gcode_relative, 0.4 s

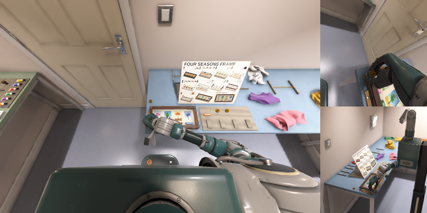R 324 64 835, 1 0 -100, 67 74 1, 16, tips 16 33 123, 23 62 125, 6 65 124, -10 40 63, -21 40 56. Base. Head 0 62. Camera 116 -3 1493, 47 0 -88, 0 -100 0

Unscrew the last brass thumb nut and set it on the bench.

G91 G1 X-0.3 Y-2.3 Z-1.3 A-0.4 B0.2 C45.2 S0.0
M100 (thumb) 0.0 7.2 -2.9
M100 (index) -0.1 -3.1 -1.0
M100 (middle) 0.0 -2.6 -1.1
M100 (ring) 0.1 0.0 -2.5
M100 (little) -0.3 0.2 -3.1
